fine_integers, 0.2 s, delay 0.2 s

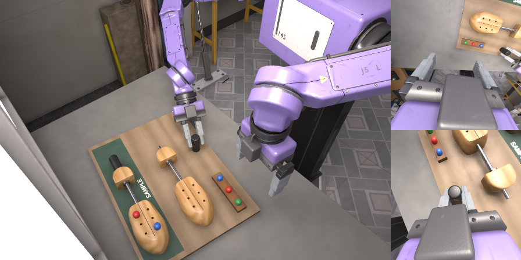R 493 11 46, 18 68 -71, 97 -26 0, 28. L 508 294 265, 0 0 -100, 0 -100 0, 94. Base. Camera 787 528 792, -32 -57 -76, -86 52 -2
49267,1138,4593,-20119,-15439,-8319,2806,50784,29446,26546,-31411,6,-13,9400,0,0,0

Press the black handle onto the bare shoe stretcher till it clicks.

49203,1119,5904,-20108,-15445,-8303,0,50900,29066,26255,-31387,417,-141,5400,-19,0,-2
